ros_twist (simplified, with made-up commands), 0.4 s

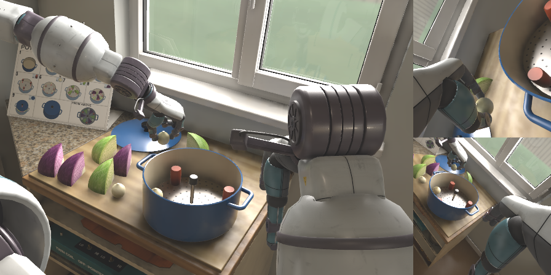R 450 -453 295, 1 0 -100, 92 39 1, 119, tips 21 -14 152, 30 130 154, 6 130 154. L 779 -8 142, 21 28 -94, -80 61 0, 18, tips 21 -30 153, 23 -84 155, 9 -54 84. Base. Camera -23 -551 672, 79 39 -48, 48 -87 9

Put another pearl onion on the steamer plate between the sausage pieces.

right_twist: {linear: {x: 0.000, y: 0.000, z: 0.000}, angular: {x: 0.00, y: 0.00, z: 0.00}}
right_gripper: {position: 0.119}
right_thumb: {thumb_x: 0.000, thumb_y: 0.000, thumb_z: 0.000}
right_index: {index_x: 0.000, index_y: 0.000, index_z: 0.000}
right_middle: {middle_x: 0.000, middle_y: 0.000, middle_z: 0.000}
left_twist: {linear: {x: -0.034, y: -0.223, z: 0.117}, angular: {x: 0.00, y: 0.00, z: -1.14}}
left_gripper: {position: 0.003}
left_thumb: {thumb_x: 0.000, thumb_y: 0.000, thumb_z: 0.000}
left_index: {index_x: 0.000, index_y: 0.000, index_z: 0.000}
left_middle: {middle_x: 0.000, middle_y: 0.000, middle_z: 0.000}
cmd_vel: {linear: {x: 0.000, y: 0.000}, angular: {z: 0.000}}
